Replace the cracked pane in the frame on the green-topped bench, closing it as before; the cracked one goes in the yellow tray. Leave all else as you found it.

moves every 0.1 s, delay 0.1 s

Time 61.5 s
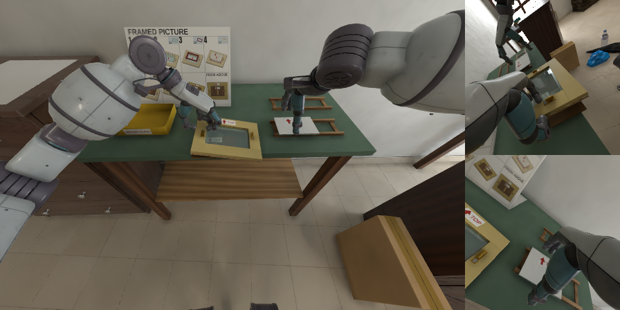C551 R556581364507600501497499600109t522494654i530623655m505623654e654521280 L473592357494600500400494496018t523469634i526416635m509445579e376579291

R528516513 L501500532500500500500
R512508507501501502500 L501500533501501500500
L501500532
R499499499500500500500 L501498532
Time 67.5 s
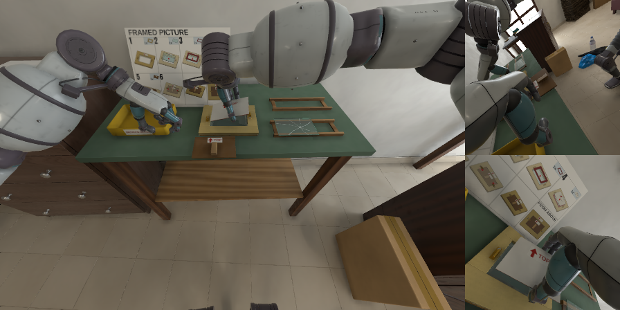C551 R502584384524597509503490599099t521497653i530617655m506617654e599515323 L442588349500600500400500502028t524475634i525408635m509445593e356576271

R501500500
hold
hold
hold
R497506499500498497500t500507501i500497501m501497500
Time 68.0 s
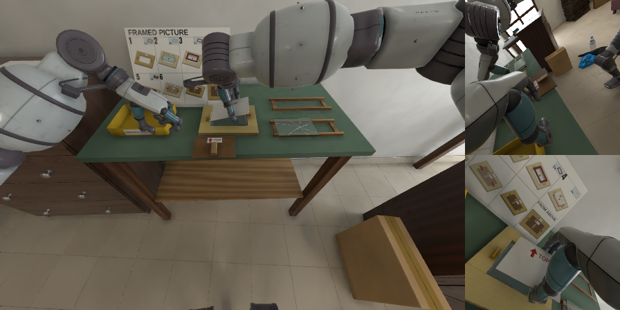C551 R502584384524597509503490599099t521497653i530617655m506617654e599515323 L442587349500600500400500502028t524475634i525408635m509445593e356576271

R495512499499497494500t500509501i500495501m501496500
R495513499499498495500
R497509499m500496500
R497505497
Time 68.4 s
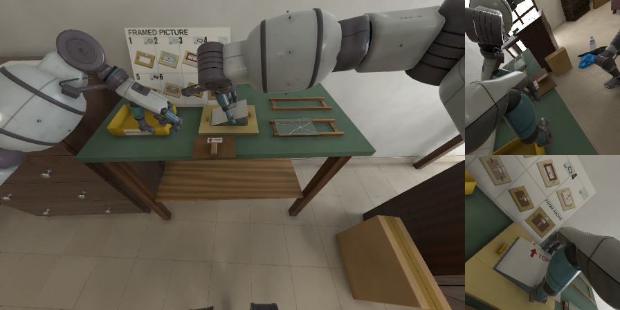C551 R501588384530595509500491600098t521498654i530616655m506617654e596516325 L442588348500600500400500502028t524475634i525408635m509445593e356576271

R496502496500499501500
R496502498498499501500
R499503502496500502500
R500504503494500503500e504501499
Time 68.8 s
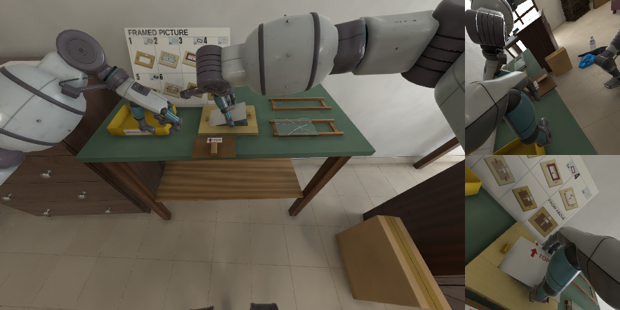C550 R499590383529596507499493600098t521498653i530617655m506617654e595517325 L442587349500600500400500502028t524475634i525408635m509445593e356576271

R501504503494500503500
R502504502497500504500
R502502501499500505500
R502502500
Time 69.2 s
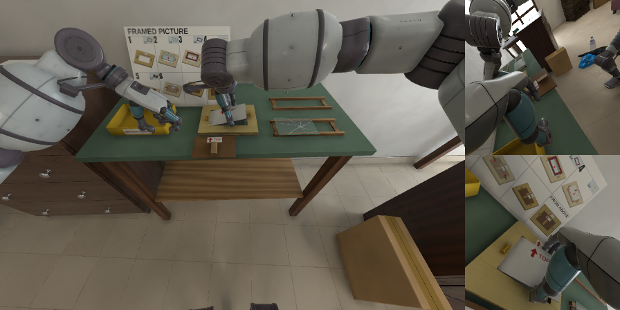C551 R500591383523597501499499600098t521498653i530616655m506617654e597517325 L442587348500600500400500502028t524475634i525408635m509445593e356575271

hold
hold
hold
hold
Rt501506501i500497500m500497500
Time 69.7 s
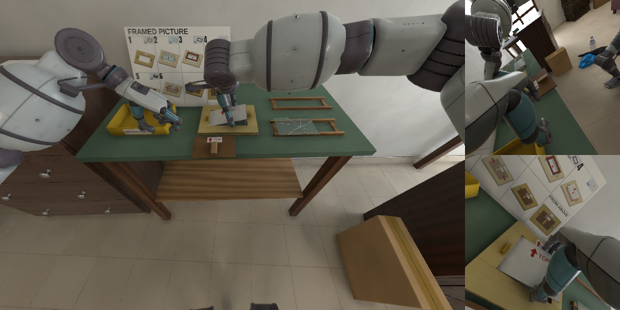C550 R500591384522598501499499600098t521498653i530616655m506617654e598518324 L442587348500600500400500502028t524475634i525408635m509445593e356575271

Rt500502500i500499500m500499500
Rt500499500i500501500m500501500
hold
Rt500499500i500501500m500501500
Ri500501500m500501500
Rt500497500i500503500m500503500
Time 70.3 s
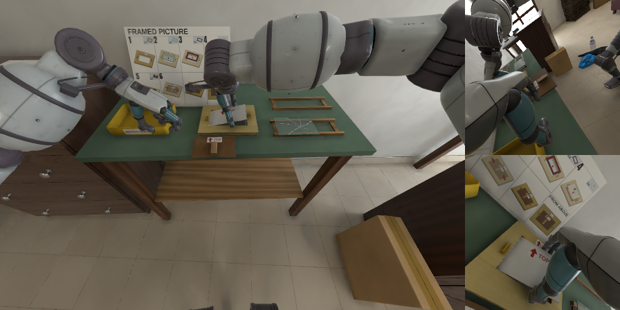C550 R500591383522598501499499600101t521496653i530618655m506618654e598518324 L442587348500600500400500502028t524475634i525408635m509445593e356575271

Ri500504500
Rt500499500
hold
R500498500i500499500
R502490499
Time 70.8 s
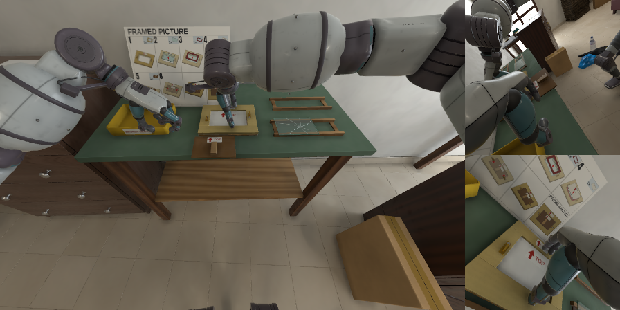C551 R500591383522598501499499600107t521494653i530622655m506620654e598518324 L442587348500600500400500502028t524475634i525408635m509445593e356575271

R507481498500500501500m500502500
R524482494500500504500t500499500i500501500e529492486
R541489490500500506500e549497476 L504500499
R551493488499501507500i500501500e556502470 L523501498500499500500
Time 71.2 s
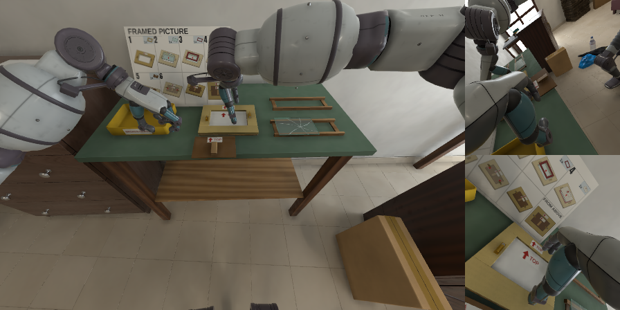C551 R505585382520598501499499600107t521494653i530621655m506622654e605516321 L442587348500600500400500502028t524475634i525408635m509445593e356575271

R552494488499501507500e557506466 L543502496
R551495488499501507500e554506463 L552504495500499500500
R550495488499500507500e551506460 L553503495500498500500
R550493488499500507500e550506456 L552502494500498500500
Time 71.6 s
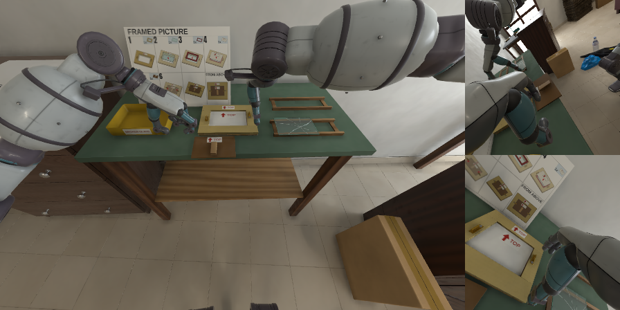C551 R526583377509600501500499600108t521493653i530622655m506622654e628518307 L457588347500600500400500501028t524475634i525408635m509445593e362579277

R547494488499501507500e544507457 L551504494500498500500
R530496493 L545507496
L537513497500499499500
R499501502500500500500 L520521499500499499500
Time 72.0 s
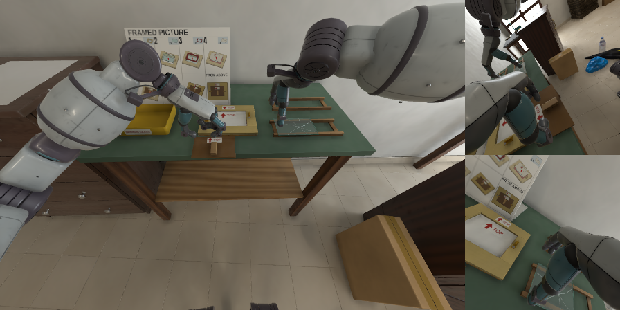C550 R543581372500600500501500600108t521493653i530622655m506622654e645521291 L478590345499600500400499498028t524475634i525408635m509445593e372583287

R498501501 L507528499
L501524499
L500517499
L500509500
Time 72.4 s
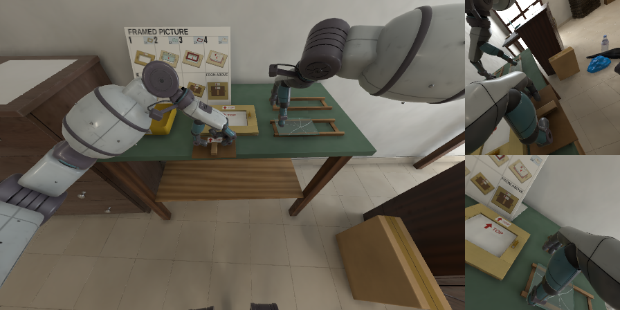C551 R543581372500600500501500600108t521493653i530622655m506622654e646521290 L484600344500600500400500497028t524475634i525408635m509445593e376588286

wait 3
Li499500501
hold
hold
Lt500496500i500503501
Lt500494500i500505501
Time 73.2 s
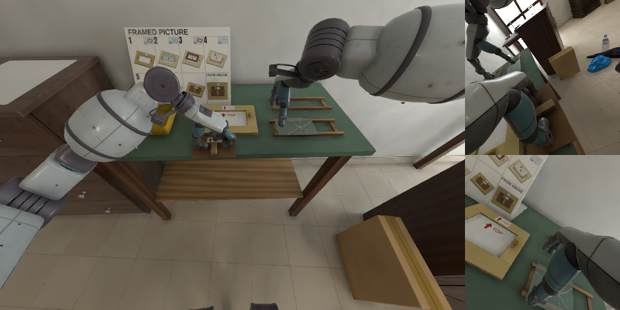C550 R543581372500600500501500600108t521493653i530622655m506622654e646521291 L484602344500600500400500497028t524475634i525409635m509445593e376589285

hold
Li500505500
Lt500498500i500505500
Li500505500
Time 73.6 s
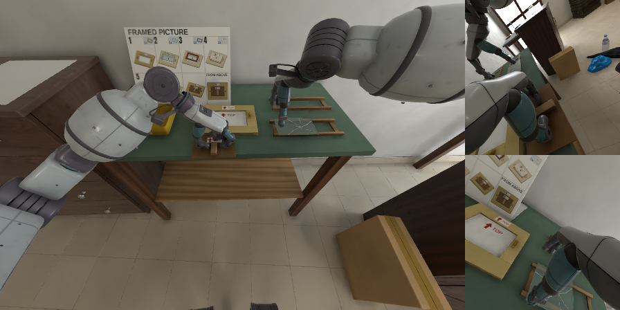C550 R543581372500600500501500600108t521493653i530622655m506622654e646521291 L484602344500600500400500497019t524469634i525414635m509445593e376589285

Lt500498500i500505501
Lt500497500i500504501
Lt500497500i500504501
Lt500496499i500505500
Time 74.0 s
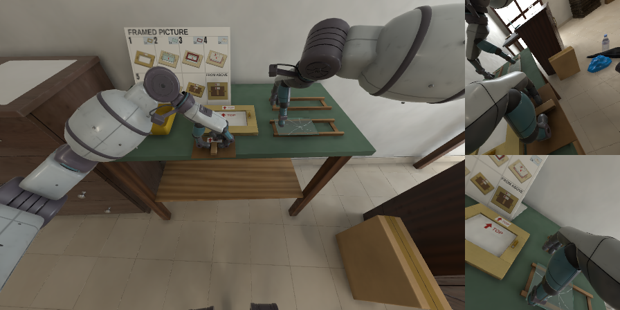C550 R543581372500600500501500600108t521493653i530622655m506622654e645521291 L484602344500600500400500497014t524467634i526420635m509445593e376589285

Li500505500
Lt500497500i500505500
Lt500497500i500504500
Lt500501500i500501500
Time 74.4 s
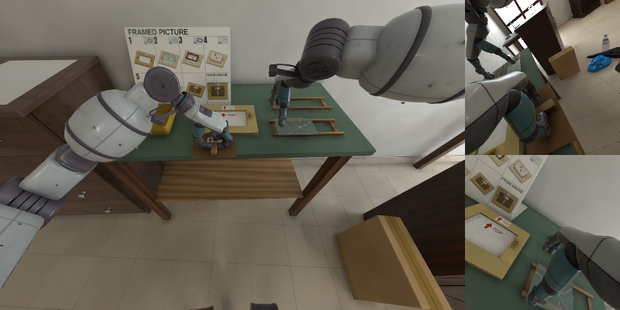C550 R543581372500600500501500600108t521493653i530622655m506622654e646521291 L484602344500600500400500497007t524463633i527425635m509445593e376589285

Lt501497498i501503498m500500497
Lt501493497i501506497m500501496
L500497499t501491497i501507497
L501490497t501491497i502509497m500500496
L503481499m500500496
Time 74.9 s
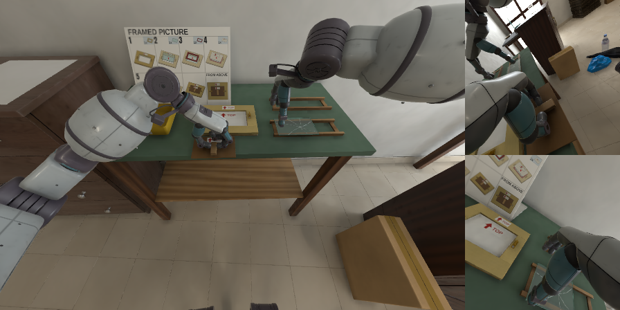C551 R543581372500600500501500600108t521493653i530622655m506622654e646521290 L484602344500600500400500497005t524462632i527426634m509446589e376589285

L506475504t501491497i502510496m500500496
L509479516501500499500m500500496
L511489531502499498500m500500496
L512498541502499497500
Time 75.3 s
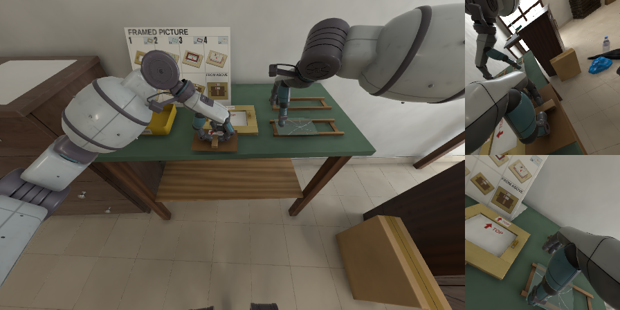C550 R543581372500600500501500600108t521493653i530622655m506622654e646521291 L487593347501600501400501497005t524462633i528427635m509446584e379585290

L512500544502499497500m500500496
L512501543503499497500
L513500543504499496500e520496516
L513500543504499496500m500498499
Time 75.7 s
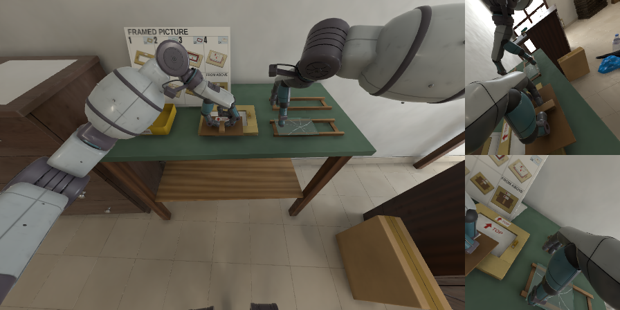C551 R543581372500600500501500600108t521493653i530622655m506622654e646521290 L492593365505600503400505496005t524462633i528427635m509446580e388585298

L512500543503500497500
L510500533503500498500
L505501516502499499500
hold
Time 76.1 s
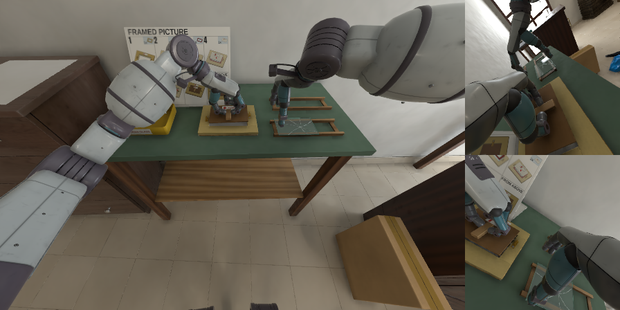C551 R543581372500600500501500600108t521493653i530622655m506622654e645521290 L498593382510599506401510496006t524462633i528427635m509444579e398582304

L499499500
hold
hold
hold
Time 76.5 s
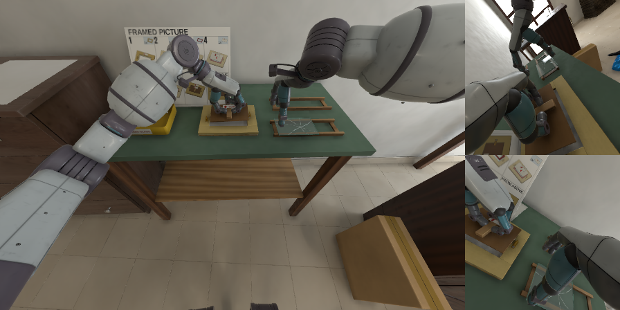C550 R543581372500600500501500600108t521493653i530622655m506622654e646521291 L498593383510599507401510495006t524462633i528427635m509444579e398583305

R498500495500499500500t500504500i500498500m500496500 L499505499501500499500
R497500490t500507500i500494500m500493500 L498510499
R496500487500499500500t500510500i500491500m500490500 L498512499500500499500
R496500488t500510500i500490500m500489500 L499509499
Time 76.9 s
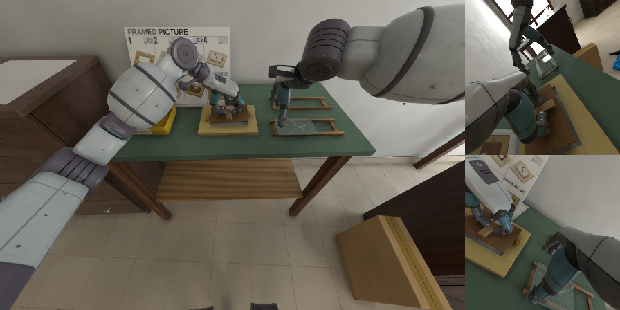C551 R543581370500600500500500600101t521497653i530619655m506619654e646521290 L497595383511599508401511495006t524462633i528427635m509444579e398584303

R496501488500499500500t500511500i500490500m500489500 L497505497
R496500489t500511500i500490500m500489500 L496502496
R497500493499499500500t500510500i500490500m500495500 L497502497498500502500
Rt500503500i500497500m500495500 L499504500496500503500
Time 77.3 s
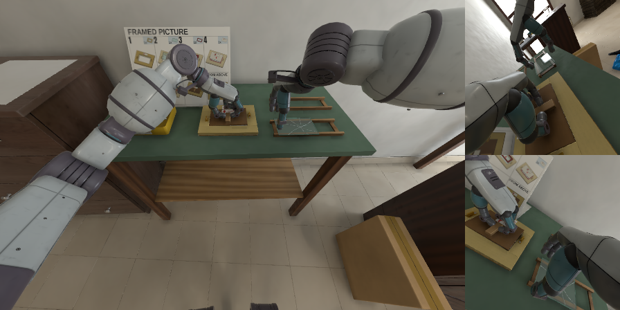C551 R541581365500600501499499600075t521510653i530606655m506605654e647521289 L496597382511599508401512495006t524462633i528427635m509444579e396586302

R500500500t500503500i500496500 L501505502495500504500
Rt500499500i500499500m500499500 L501505502496500504500
Rt500506500i500494500m500498500 L501502501498500502500
Rt500501500i500499500 L501502498
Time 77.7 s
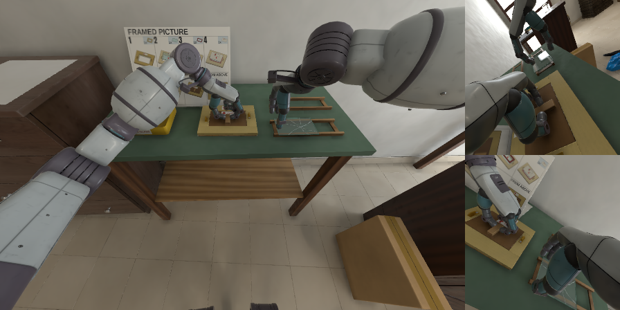C551 R541581364500600500498500600065t522515653i530600655m506600654e647521289 L496599382506600502400506495006t524462633i528427635m509444579e399584304

Rt500504500i500497500 L501502490
Rt500499500i500502500 L501502481500499500500
L501502476
L501501475
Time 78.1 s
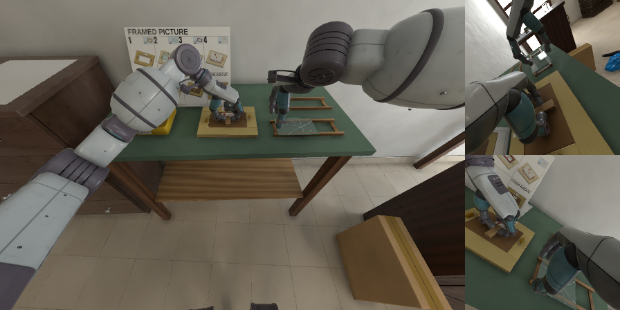C551 R541581364500600500498500600060t522518653i530598655m506599654e647521289 L496599378505600501400505494006t523462633i528427635m509444579e397585303

L501502476499499500500e487504490
L501502478
L500501486
hold
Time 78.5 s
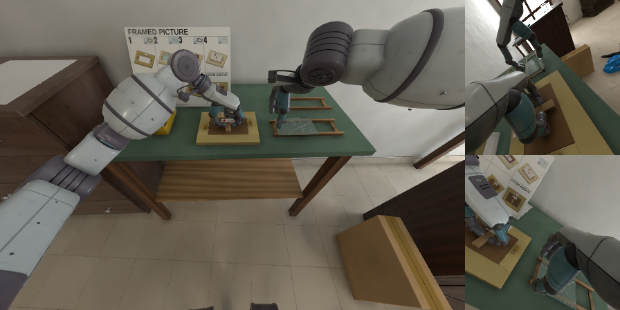C550 R541581364500600500498500600062t522517653i530599655m506599654e647521289 L497599368505600501400505493006t524462633i528427635m509444579e392587299

Lt503491497
hold
hold
R493500507503500500500 L501502499t501495499i500505498
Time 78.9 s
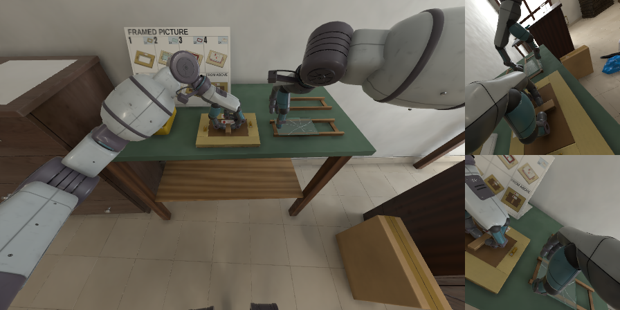C550 R541581364500600500498500600062t522517653i530599655m506599654e647521289 L497599367505600501400505493006t524462633i528427635m509444579e391587298

R486499514506500500500e488498513 Lt499500500i500501500
R483499517507500500500e486498515 Lt500501500i500499500
R483499517507501500500e488500514
R484500517507501501500e487503514 L500502500t500501500i500499500
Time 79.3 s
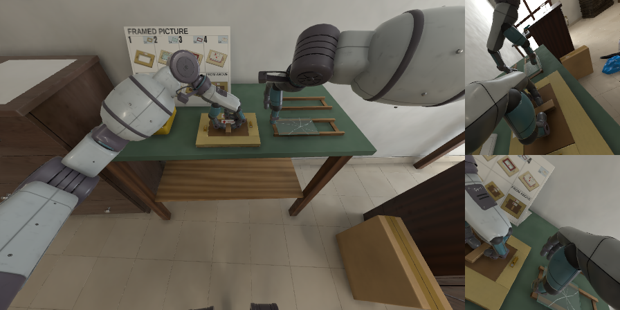C550 R535580370500600508498492600062t522517653i530599655m506599654e643521293 L497599366505600501400505493007t523463633i527426635m509444579e392587298

R483500517508500500500e487502514 Lt500502500i500499500
R483500516508500500500 Lt501506501i500494500m500500501
R483499517507500500500 L500499500t501510502i498487500m500501506
R484500517507501500500 L499491500t501514502i497483500m500500507
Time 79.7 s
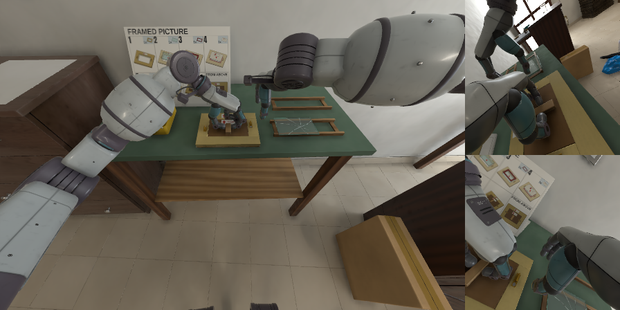C550 R528579378500598518499482598062t522517653i530599655m506599654e637521299 L497599366505600501400505493012t523465632i527422635m509444579e392587298

R485499515507501500500 L497482500t500517503i497486500m500500507
R490499509505500500500 L486480498500501504500t498511508i498491504m500500507
L474483496500502508500t496508513i497493510m500501506
L465485495500502511500t496501511i498497509m500501505
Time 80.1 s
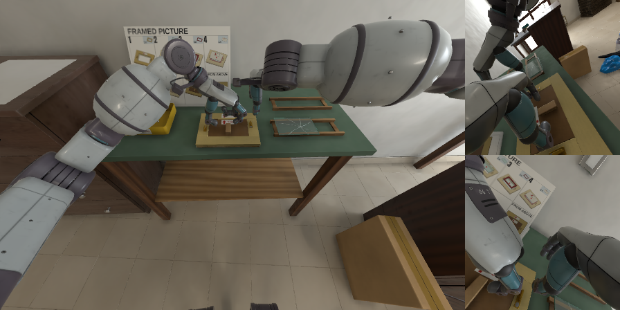C551 R523579384500597526499474597062t522517653i530599655m506599654e632523304 L493592366501600501400501494038t523483639i524405638m509445589e390583299

L461487495499502513500t499499503i499497506
L459488495498502513500t500498499
L458489495498502513500e482476498
L458489495499501514500t501500499
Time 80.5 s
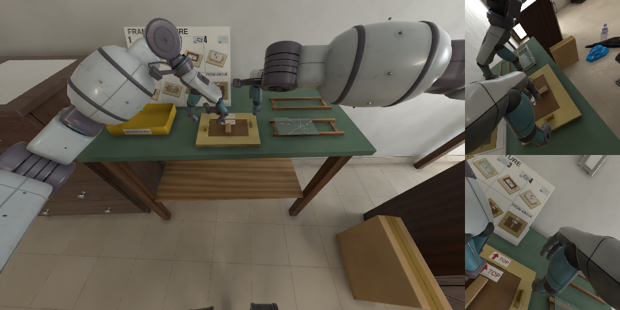C551 R523579384500597526499474597062t522517653i530599655m506599654e632523304 L475587364483599500401484497039t521483645i522401646m509446593e383575299

L462489495499501513500
L476493496499501508500
hold
hold
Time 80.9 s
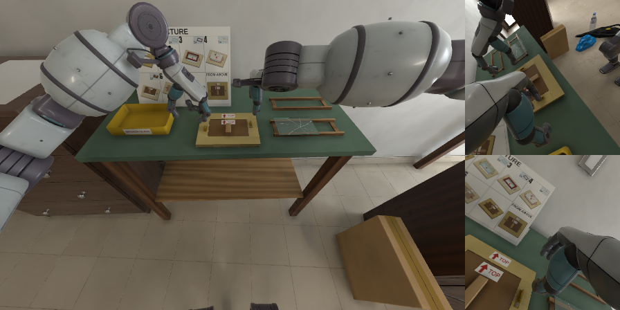C550 R523579384500597526499474597062t522517653i530599655m506599654e632523305 L461583362470595500405470498039t522483645i522401646m509446593e377567298

hold
hold
hold
hold
R500514500e499504501 L500514500
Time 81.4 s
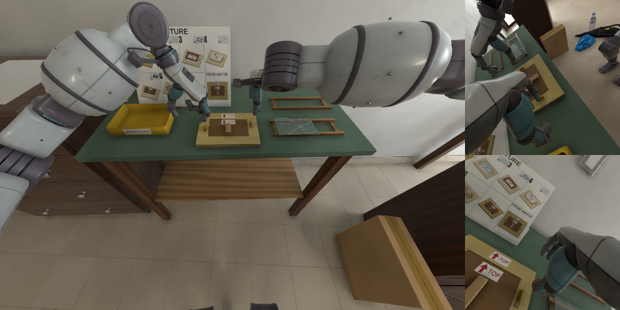C550 R523579384500597526499474597062t522517653i530599655m506599654e632523304 L461583362469595500405469498039t522483645i522401646m509446593e377567298

R500526499e498509502 L501526500500501500500
R499525499 L502525500
R497515500 L504515501
R494507500 L507507499
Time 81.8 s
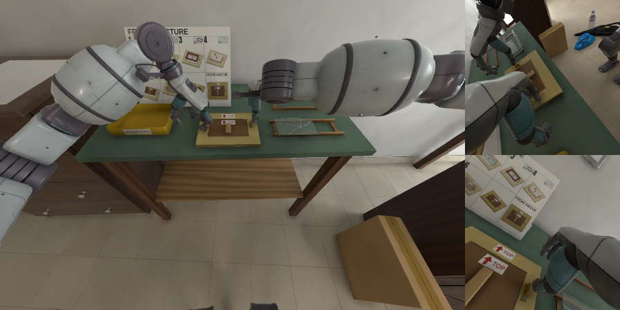C551 R523588383500597526499474597062t522517653i530599655m506599654e631526305 L462592362469595500405469499039t522483645i522402646m509446593e377570296

R491502501 L509504498
R490502502 L510503499
R490502500 L510502502
R490501498t502499500 L510500504i499497501
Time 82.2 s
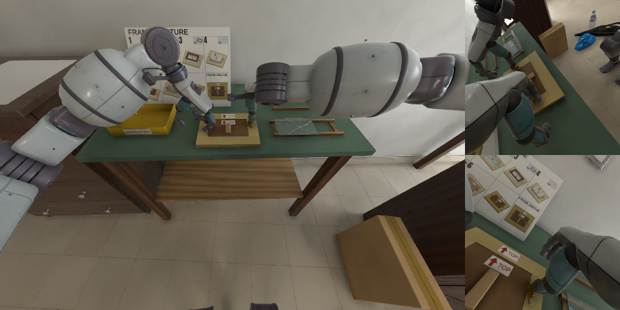C550 R519589384500597526499474597061t520517653i530599655m506599654e629528307 L465593362470595500405470499038t522483645i523403646m509446593e379572297

R490501496e491498506 L510500505
R491501495t503498500 L509500506
R492501494 L507501507i499497501
R495501495 L504501505
